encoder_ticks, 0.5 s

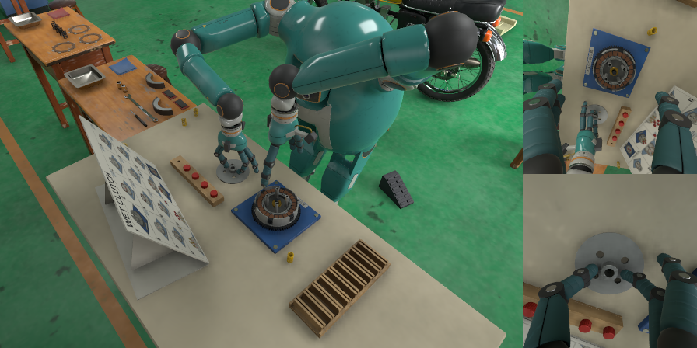R joints 89 40 -79 107 80 -82 -35, 404 -44 22, 0 -1 -100, -51 86 -1, 57, tips 0 -26 145, 12 74 147, -12 23 147. L joints 144 65 -124 116 -59 64 73, 410 174 205, -1 1 -100, 97 25 0, 126, tips 0 76 145, 12 -74 146, -12 -74 147. Torso joints 460. Base. Camera 882 630 848, -46 -52 -72, -76 65 1
3060,2508,1146,3266,2959,1112,1654,57,0,-26,145,12,74,147,-12,23,147,3682,2787,640,3370,1380,2774,2884,126,0,76,145,12,-74,146,-12,-74,147,460,0,0,2048

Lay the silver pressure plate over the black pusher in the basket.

3061,2509,1146,3266,2959,1112,1654,30,0,-4,139,12,74,147,-12,8,143,3682,2787,640,3370,1380,2774,2884,126,0,76,145,12,-73,146,-12,-73,146,460,0,0,2048
